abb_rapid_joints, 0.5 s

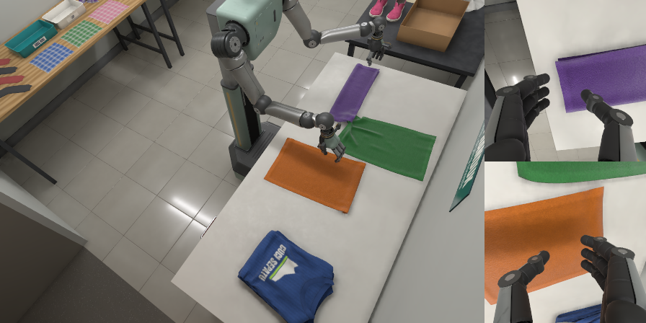R joints 21 -1 7 90 -13 -97 8, 628 -255 938, 23 1 -97, 97 -2 23, 50, tips 0 -35 145, 23 33 147, 0 33 147, -23 33 147. L joints 21 10 30 80 9 -99 37, 536 505 884, 9 -2 -100, -21 -98 0, 51, tips 0 35 145, 23 -33 147, 0 -34 147, -23 -33 147. Torso joints 865. Base. Camera 888 -1089 2266, -39 37 -84, 82 56 -14
T_ROB_R: MoveAbsJ [21.4,-1.3,7.3,89.7,-13.5,-97.4,7.7], vmax, fine, tool0;
T_ROB_R: g_MoveTo 50.4;
T_ROB_R: Set_thumb [0.0,-34.7,145.1];
T_ROB_R: Set_index [23.0,32.7,146.9];
T_ROB_R: Set_middle [0.0,33.4,146.7];
T_ROB_R: Set_ring [-23.0,33.1,146.7];
T_ROB_L: MoveAbsJ [20.6,9.7,30.3,79.9,9.4,-98.6,37.0], vmax, fine, tool0;
T_ROB_L: g_MoveTo 50.5;
T_ROB_L: Set_thumb [0.0,34.6,144.7];
T_ROB_L: Set_index [23.0,-32.8,146.8];
T_ROB_L: Set_middle [0.0,-33.6,146.7];
T_ROB_L: Set_ring [-23.0,-32.9,146.7];
Set_torso [864.5];
Set_base [0.0,0.0,0.0];

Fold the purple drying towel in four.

T_ROB_R: Set_thumb [0.0,-35.3,145.2];
T_ROB_R: Set_index [23.0,33.3,147.0];
T_ROB_R: Set_middle [0.0,34.0,146.1];
T_ROB_R: Set_ring [-23.0,33.2,146.5];
T_ROB_L: MoveAbsJ [20.2,10.2,30.2,79.2,14.8,-99.8,44.1], vmax, fine, tool0;
T_ROB_L: g_MoveTo 51.1;
T_ROB_L: Set_thumb [0.0,35.5,144.9];
T_ROB_L: Set_index [23.0,-33.2,146.5];
T_ROB_L: Set_middle [0.0,-34.2,146.2];
T_ROB_L: Set_ring [-23.0,-33.4,147.0];
Set_base [0.0,-0.2,0.0];
